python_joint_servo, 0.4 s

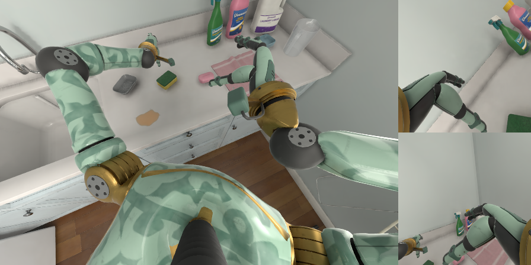R joints 152 28 75 135 51 58 -15, 350 57 372, 39 79 -47, 91 -23 36, 81, tips 13 -10 103, 18 88 104, 3 89 105. L joints 130 45 20 87 33 41 -66, 554 394 167, 43 26 -87, -74 -45 -50, 81, tips 13 10 103, 18 -89 104, 3 -90 105. Torso joints 761. Camera 111 24 564, 36 14 -92, 36 -93 0
right.servo_j([2.660, 0.484, 1.306, 2.362, 0.884, 1.008, -0.269])
right.gripper.move(0.081)
right.move_thumb(0.013, -0.010, 0.103)
right.move_index(0.018, 0.088, 0.104)
right.move_middle(0.003, 0.089, 0.105)
left.servo_j([2.274, 0.788, 0.352, 1.525, 0.578, 0.715, -1.156])
left.gripper.move(0.081)
left.move_thumb(0.013, 0.010, 0.103)
left.move_index(0.018, -0.089, 0.104)
left.move_middle(0.003, -0.090, 0.105)
torso.move(0.761)

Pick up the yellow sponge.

right.servo_j([2.658, 0.483, 1.304, 2.358, 0.883, 1.006, -0.271])
right.gripper.move(0.073)
right.move_thumb(0.013, -0.007, 0.104)
right.move_index(0.018, 0.085, 0.105)
right.move_middle(0.003, 0.085, 0.105)
left.servo_j([1.970, 0.748, 0.466, 1.266, 0.454, 0.625, -1.042])
left.move_middle(0.003, -0.089, 0.105)
